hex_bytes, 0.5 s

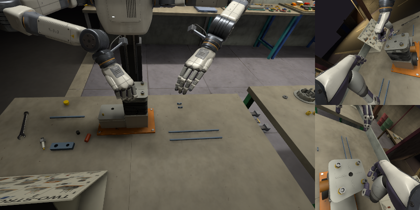R -103 408 428, 0 100 0, 76 0 -65, 9, tips 16 30 107, 18 64 108, 6 43 73, -10 40 64, -21 38 58. L 132 354 459, -11 98 -13, 64 17 75, 96, tips 15 19 119, 21 -112 121, 4 -112 122, -12 -113 118, -28 -111 98. Base. Camera 626, 3 72 69, 100 -5 0

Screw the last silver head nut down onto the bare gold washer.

8B3704805800800800EA08168017FA80080080080080580D8017FF813800800800800800800800800800000800800800800800800800800800800800800800800800800800800
